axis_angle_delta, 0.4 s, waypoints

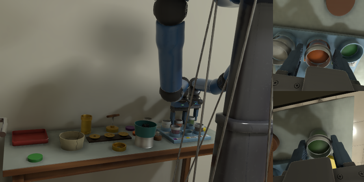R 631 -178 40, 0 0 -100, 23 -97 0, 53. L 508 -43 57, 0 0 -100, 16 -99 0, 66. Base. Camera -794 512 488, 96 -22 -19, -21 -97 8

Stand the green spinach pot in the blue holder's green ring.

right position: -0.5 0.2 3.7; rotation: 0.95 0.01 0.31 0.2; gripper: 4.8
left position: 0.7 1.5 3.2; rotation: -0.90 -0.43 0.02 0.5
base: 0.0 0.0 0.0
